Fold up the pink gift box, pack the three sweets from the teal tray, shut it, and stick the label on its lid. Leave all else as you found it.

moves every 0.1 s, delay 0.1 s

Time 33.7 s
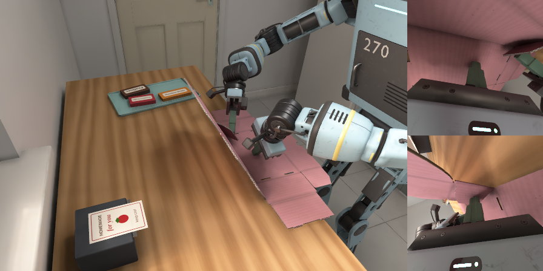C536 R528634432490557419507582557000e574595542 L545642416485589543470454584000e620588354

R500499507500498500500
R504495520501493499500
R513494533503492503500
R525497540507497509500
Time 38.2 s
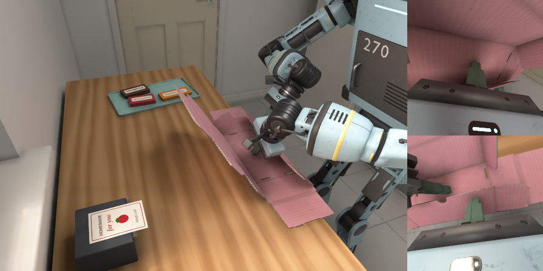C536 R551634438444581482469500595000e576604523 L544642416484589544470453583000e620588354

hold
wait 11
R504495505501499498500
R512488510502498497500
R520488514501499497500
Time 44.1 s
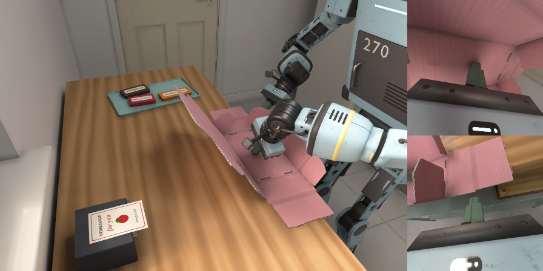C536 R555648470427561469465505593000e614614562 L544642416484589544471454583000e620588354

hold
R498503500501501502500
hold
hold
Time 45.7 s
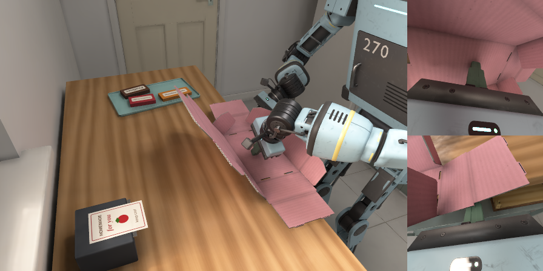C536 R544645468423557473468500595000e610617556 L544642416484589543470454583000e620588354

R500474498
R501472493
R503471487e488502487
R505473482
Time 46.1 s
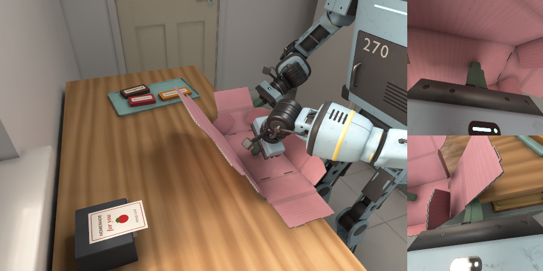C536 R545632464422557473467500595000e606616553 L544642416484589543470454583000e620588354

R507478477
R508484474
R508490476
R506495481
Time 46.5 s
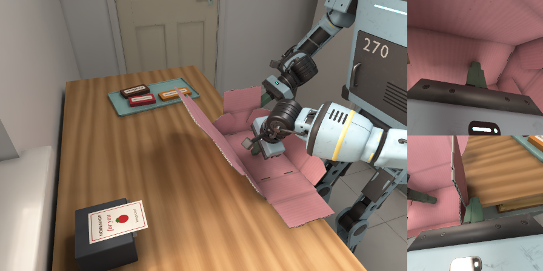C536 R548626455422557473468500595000e603620541 L544642416484589544470454583000e620588354

R503499489
R500501499
R495505514e500494518
R491511528e502488534 L504506496
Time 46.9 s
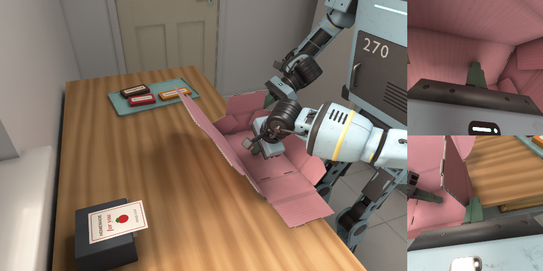C536 R548627457422557473468500595000e603620541 L544642416484588544470453583000e620588354

R491520532 L510495481501500500500
R496524529501498499500 L516482463504499501500
R513514523506489497500 L517478452509498503500e534494460
R527502518510479495500 L516484449513497505500e540497462
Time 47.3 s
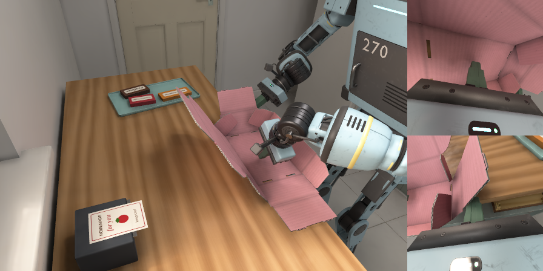C536 R548634468426560470461497592000e606613559 L550636402481585549470447579000e630587342

R522495511512475494500 L512491449514496505500
R512490504513474494500 L509494447514496505500
R506481497513475493500 L503497446514496506500
R504474493513475493510 L497501445514496506500
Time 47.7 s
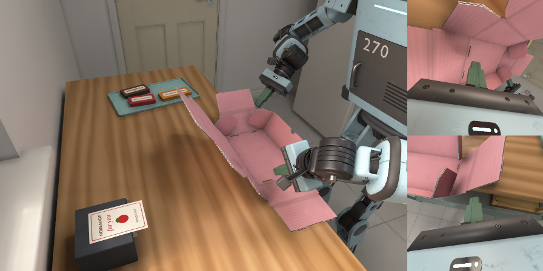C536 R555629470446573458429487569000e597598569 L554632379470570564471429564000e646588332

R502474489512475494506 L485503453512497505500
R501478486511477494509 L474504461510498504500
R499482480510480494500 L468505478507499502500
R496486473509482495500 L466508494503499501500
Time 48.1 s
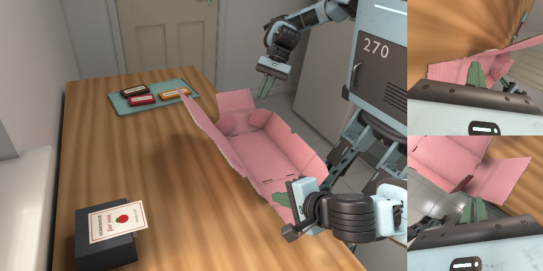C536 R555618462470585456407485534008e583591563 L543634362463557574474418550000e639590337

R495488469508483495510 L465509502
R493492463509482495500 L475507504
R490498455510480495512 L490503503
R488507451511479494500
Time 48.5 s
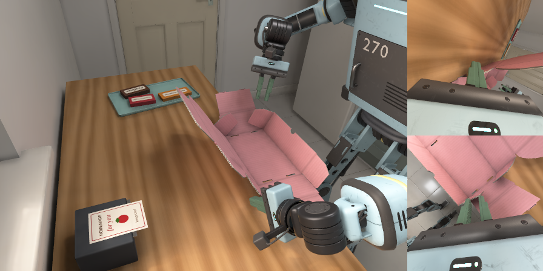C536 R552615447486591462401488507030e569590541 L534636363463557574474418550000e626587346

R487517452510480495514
R487526455508482496500 L500501499
R489532459508483496516
R492540464507486497500
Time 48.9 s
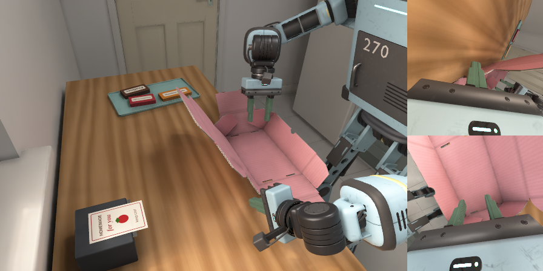C536 R547625427503596474403497477058e564588514 L534636363463557573474418551000e626587346

R496546469505490498500
R499541481502495499500
R500526493
R499515501500500501500
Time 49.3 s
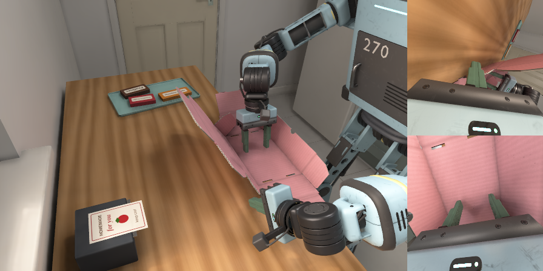C536 R546641417508597479405501467060e567591502 L534636362463557573474418551000e626587346

R499510501
R500509500
R500511501
hold
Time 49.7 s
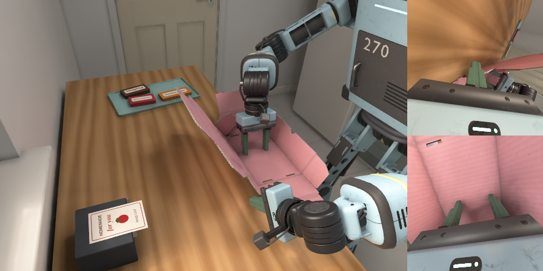C536 R546642418508597479406500467060e567591502 L535636363463557573474418551000e626587347

hold
hold
hold
L501508516496501498500
L504514529493501497500
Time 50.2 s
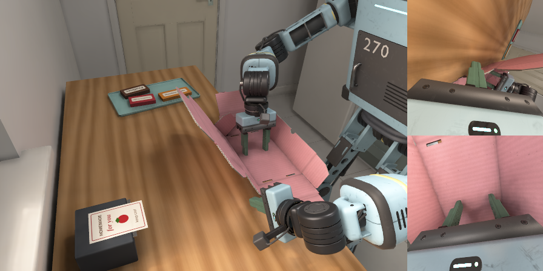C536 R546642418508597479406500467060e567591502 L535637363463558573474418552000e627588346

R500511500 L511504521497502499500e516507488
L519495515502505500500
L521492518503504501500
L520491524503501501500
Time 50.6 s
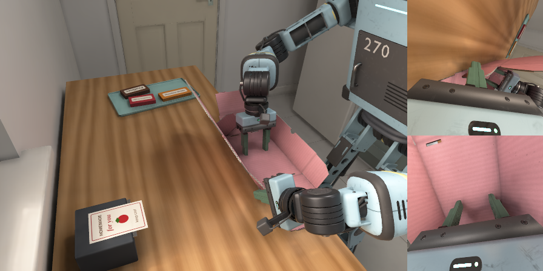C536 R546642418507598479406500467060e567591502 L541635370466560573475420555000e636590340

L512491532503497501500
L503491540502494500500
R500511500 L494497534500489500500
L489500525500486500500
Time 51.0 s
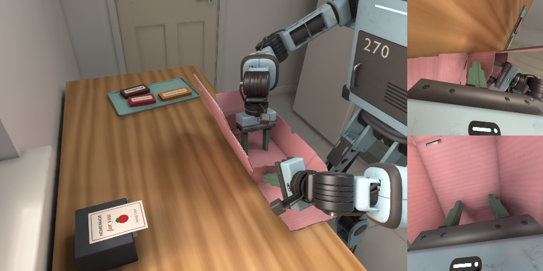C536 R546642418508598479406500467060e567591502 L545632384460558571472418551000e643594337

L487504518501486500500e500501501
L486506514501487500500
L488505508500490500500
L493504504500494500500
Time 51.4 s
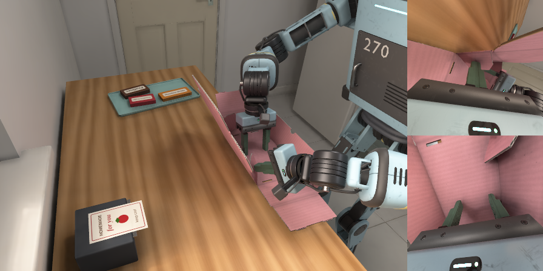C536 R546642418508598479406500467060e567591502 L540634391446558562462418543000e643594338

L496502500
L500501498
L508496490500505500500
L519493481500509500500
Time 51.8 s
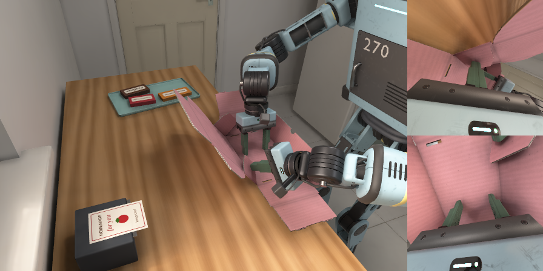C536 R546642418508598479406500467060e567591502 L540634392445558560461418542000e644594337

L531496471500510500500
L543503466500510500500
L550505468500509500500
L553505475501508500500
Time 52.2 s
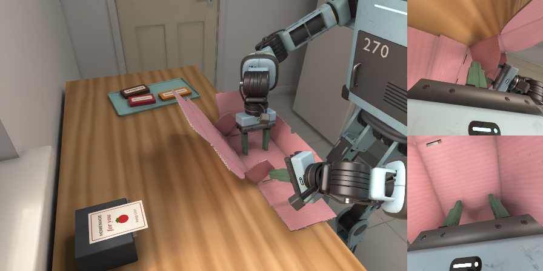C536 R546642418508598479406500467060e567591502 L556633379454558567468418548000e658592329

L555505482501507499500
L556504490500505499500e545483483
L554503505500503500500e543480486
L546505522500502500500e533486492
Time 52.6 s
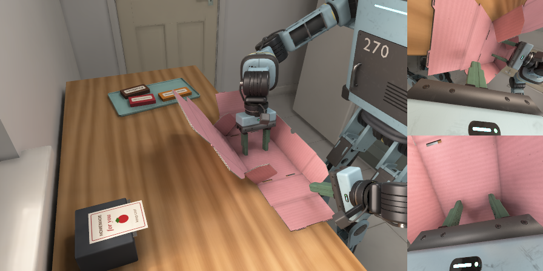C536 R546642418508598479406500467060e567591502 L581634373460558571472418551000e679585322

L519511534e508503501
L492516537e484519509
L478506518e479515509
L476493497500501500500e481505504
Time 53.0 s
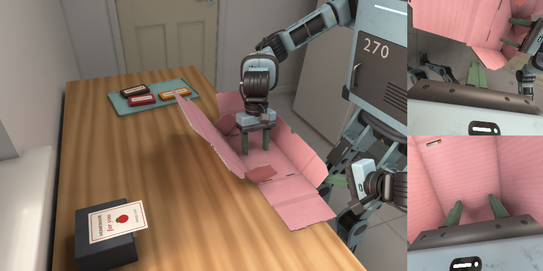C536 R546642418508598479406500467060e567591502 L586639387461558572473418551000e677589324

L473486493500505500500
L471486502500509499500
L471487513500511500500
L476492522500512500500
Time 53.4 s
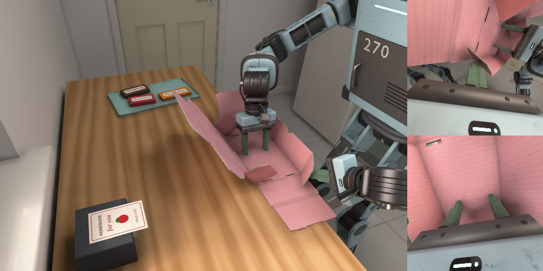C536 R546642418507598479406500467060e567591502 L575633387468558575477418553000e663591327

L485497525501511500500
L492500523500511500500
L498504521500510500500
L501506519500509500500
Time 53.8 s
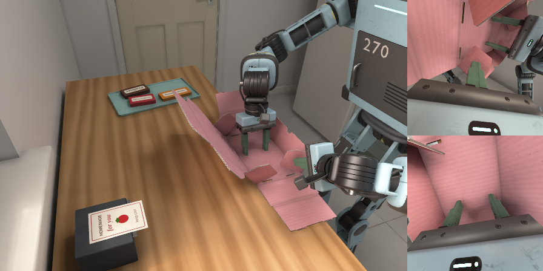C536 R546642418508598479406500467060e567591502 L569631397482558580487418556000e652594333

L503506512500506500500
L503504507500503500500
hold
L499501498
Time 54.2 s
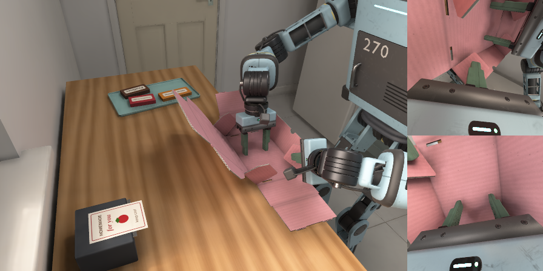C536 R546642418508598479406500467060e567591502 L571633402488558581492418557000e650596335

L496497486500495500500
L494495471499491500500
L497499455494490503500e520486482
L500504446488491508500e526481479
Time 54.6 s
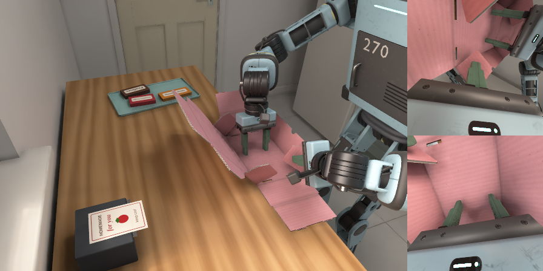C536 R546642418508598479406500467060e567591502 L569632390478561577487420559000e655592330

L508506456481490511500
L516506473477489512500
L519505487478490512500
L520503493481491511500e528483488
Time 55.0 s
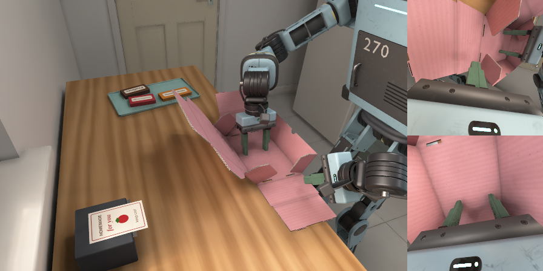C536 R546642418508598479406500467060e567591502 L575634377459574553489438578000e670583322

L519503496483491510500
L516504498483491510500
L512505500483492510500e516516506
L509507501483492510500e515529513
